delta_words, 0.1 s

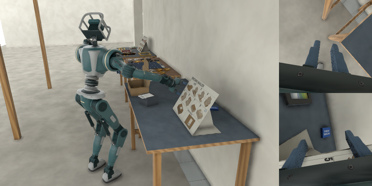R 344 602 1682, 85 50 15, 50 -86 8, 80. L -242 638 2406, 28 92 27, 70 0 -71, 24. Base. Camera 1567, -1 34 94, 100 2 0

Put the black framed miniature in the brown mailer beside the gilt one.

R right 6 down 1 near 36 tipaway 0 L right 0 B500500500
